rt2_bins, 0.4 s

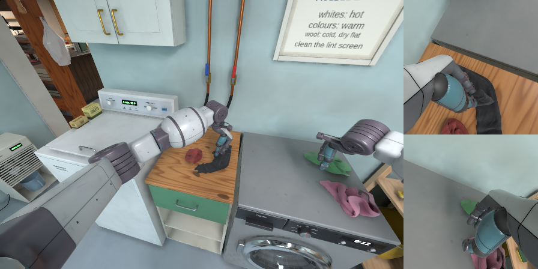R 709 -439 1008, -1 0 -100, 91 -42 -1, 36, tips 21 30 153, 30 86 154, 6 86 154. L 785 16 927, -32 26 -91, -69 59 41, 0, tips 21 -47 154, 30 -68 155, 5 -64 155. Base. Head 9 37. Camera 161 13 1521, 79 12 -61, 15 -99 0

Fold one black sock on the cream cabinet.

0 128 128 128 128 128 128 178 128 128 128 128 128 128 128 128 128 147 108 115 148 151 161 255 128 128 128 128 128 128 128 128 128 128 128 128 128 128
